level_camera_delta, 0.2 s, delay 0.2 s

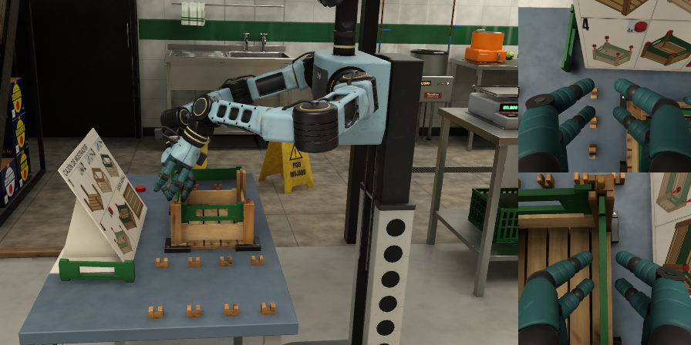R -218 548 1500, 6 87 -49, -100 1 -9, 24, tips 19 -20 131, 19 20 131, -19 20 131, -19 -21 131. L -220 465 1325, -50 86 -6, -11 0 99, 21, tips 19 18 131, 19 -19 131, -19 -19 131, -19 18 131. Base. Camera 665, 1 30 95, 100 -2 0

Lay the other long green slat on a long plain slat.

R501440541500514500496t500504499i500496499m500494498r500506498 L500500500500500500501t500500500i500500500m500501501r500500500 B500500500
